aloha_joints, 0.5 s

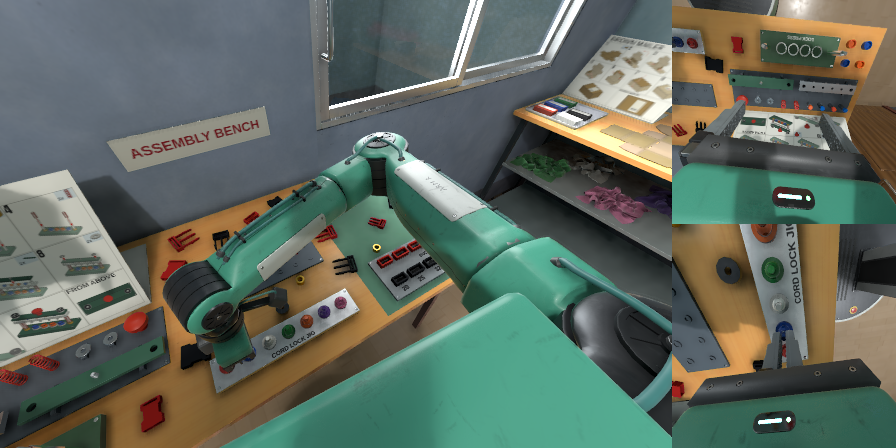R joints 83 8 -98 120 80 -86 17, 341 62 49, -1 0 -100, -99 -10 1, 7. L joints 101 82 -74 127 -71 111 -132, 386 402 286, -1 0 -100, 0 100 0, 110. Torso joints 560. Base. Camera 126 -31 570, 61 -29 -74, -42 -91 0
[1.764, 1.435, -1.283, 2.214, -1.242, 1.935, -2.299, 1.00, 1.444, 0.142, -1.703, 2.099, 1.390, -1.505, 0.299, 0.06, 0.560, 0.000, 0.000, 0.000]

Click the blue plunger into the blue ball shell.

[1.763, 1.434, -1.284, 2.211, -1.243, 1.934, -2.300, 1.00, 1.420, 0.142, -1.731, 2.088, 1.355, -1.489, 0.294, 0.00, 0.559, 0.000, 0.000, 0.000]
